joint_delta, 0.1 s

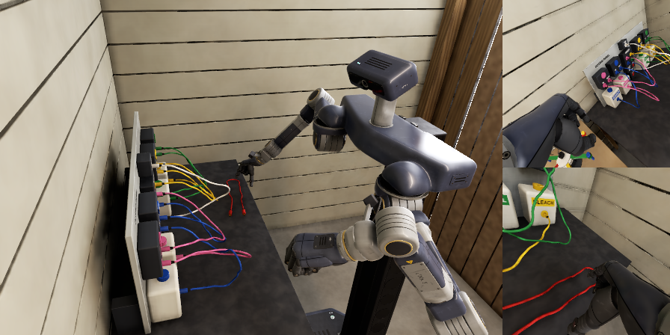R joints 105 93 -139 91 14 -15 125, 305 -596 69, 27 15 -95, 47 -88 -1, 64, tips 15 -8 124, 15 99 126, 6 44 75, -10 40 66, -21 39 59. L joints 82 76 -39 100 103 -95 -5, 406 342 442, 12 -25 -96, -88 43 -22, 12, tips 15 -28 124, 16 -66 125, 6 -44 75, -10 -40 66, -21 -39 59. Torso joints 662. Base. Camera 659 848 1014, -23 -83 -51, -97 25 2

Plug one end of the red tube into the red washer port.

R453527478504512540480488t500509500i500491499m500500500l501500500 L500500500500500500500499t500500500i500500500m500500500r500500499l501500499 B500500500
